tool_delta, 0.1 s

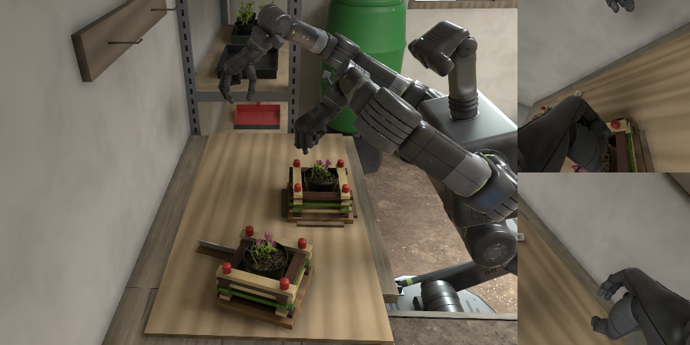R -62 451 1118, 0 100 0, -97 0 -22, 35, tips 15 22 125, 24 72 126, 6 72 126, -10 40 66, -22 39 59. L 120 560 999, 0 100 0, 95 0 32, 0, tips 21 -45 80, 17 -50 125, 6 -44 74, -10 -40 66, -22 -39 60. Base. Camera 709, -1 53 85, 100 2 0

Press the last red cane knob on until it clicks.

R499501502500500500500t500499500i500500500m500500500r500500500l501500499 L488529502500500484500t500500500i501502500m500500500r500500500l500500500 B500500500
